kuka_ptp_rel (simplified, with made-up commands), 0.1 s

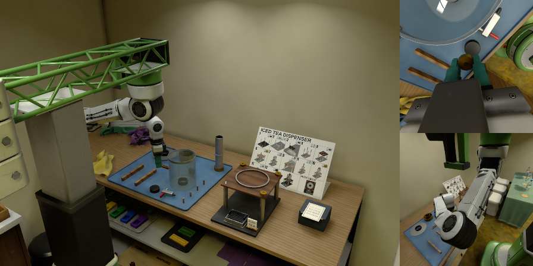R joints -99 73 118 125 -60 -78 13, 560 152 159, 1 0 -100, -72 -70 -1, 27. Torso joints 611. Base. Camera -685 -869 1073, 77 47 -42, 51 -86 -2

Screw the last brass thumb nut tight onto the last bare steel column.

PTP_REL {A1 -0.44, A2 -1.84, A3 -0.23, A4 3.81, A5 1.28, A6 -3.43, A7 -8.24}
GRIP(0.0)
